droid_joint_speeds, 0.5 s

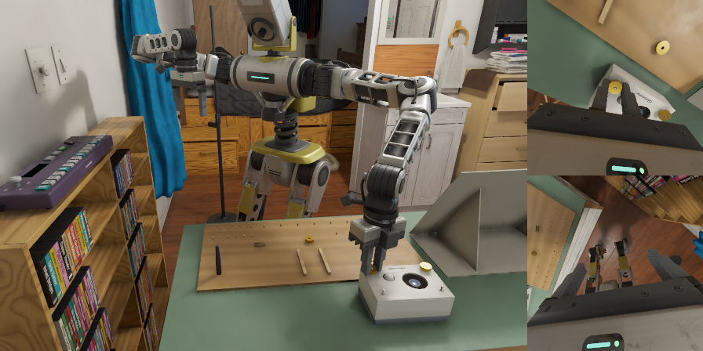R joints 110 41 -85 123 -68 96 -96, 320 -119 327, 0 0 -100, 0 -100 0, 110. L joints 92 78 -118 76 -82 65 -121, 390 546 81, 0 0 -100, -89 45 0, 22. Torso joints 421. Base. Camera 1013 748 569, -71 -58 -40, -63 78 0

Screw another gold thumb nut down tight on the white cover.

[0.00, 0.01, 0.00, 0.01, 0.00, 0.00, 0.00, 0.00, 0.02, 0.02, 0.01, 0.02, -0.01, 0.02, 0.00, 0.66, 0.001, 0.000, 0.000, 0.000]
